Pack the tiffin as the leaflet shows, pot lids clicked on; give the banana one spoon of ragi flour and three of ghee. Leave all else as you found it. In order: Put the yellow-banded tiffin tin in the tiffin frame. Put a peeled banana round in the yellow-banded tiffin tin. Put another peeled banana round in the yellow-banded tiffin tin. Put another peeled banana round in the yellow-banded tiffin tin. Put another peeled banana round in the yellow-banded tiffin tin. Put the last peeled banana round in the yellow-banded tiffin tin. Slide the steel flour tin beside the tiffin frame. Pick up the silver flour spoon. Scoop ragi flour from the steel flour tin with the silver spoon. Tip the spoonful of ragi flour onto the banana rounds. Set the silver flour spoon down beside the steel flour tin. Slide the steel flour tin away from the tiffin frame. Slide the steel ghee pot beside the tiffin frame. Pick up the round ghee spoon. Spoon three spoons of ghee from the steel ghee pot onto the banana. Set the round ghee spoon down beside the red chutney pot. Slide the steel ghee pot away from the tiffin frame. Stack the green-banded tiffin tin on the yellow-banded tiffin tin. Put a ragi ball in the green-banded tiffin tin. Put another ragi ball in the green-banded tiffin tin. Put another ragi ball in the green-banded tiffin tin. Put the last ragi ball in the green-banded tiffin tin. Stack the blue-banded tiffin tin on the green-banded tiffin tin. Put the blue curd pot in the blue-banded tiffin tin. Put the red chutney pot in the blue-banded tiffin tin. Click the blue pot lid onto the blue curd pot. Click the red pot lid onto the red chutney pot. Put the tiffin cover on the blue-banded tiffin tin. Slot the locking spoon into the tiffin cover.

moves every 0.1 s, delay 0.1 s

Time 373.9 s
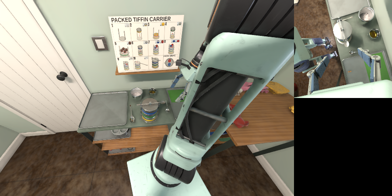C548 R543607354466594498491499600110e532504286 E480548

hold
hold
hold
hold
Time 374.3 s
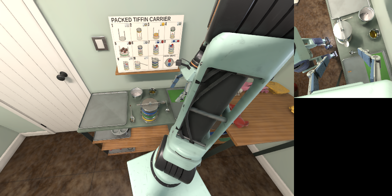C548 R543607354466594497491499600110e532504286 E480548

hold
hold
hold
hold
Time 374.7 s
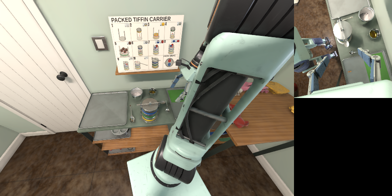C548 R543608354466594497491499600110e532504286 E480548

hold
hold
hold
hold
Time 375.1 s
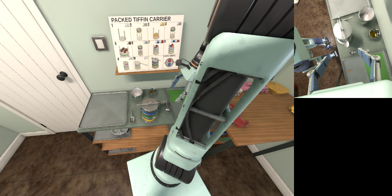C548 R543608354466594497491499600110e532504286 E480548

hold
hold
hold
hold
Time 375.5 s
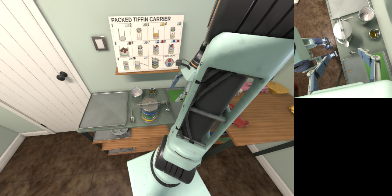C548 R543607354466594497491499600110e532504286 E480548

hold
hold
hold
hold
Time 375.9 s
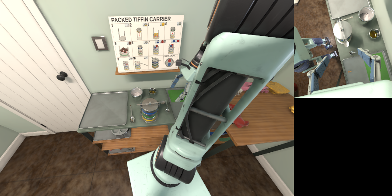C548 R543607354466594497491499600110e532504286 E480548

done
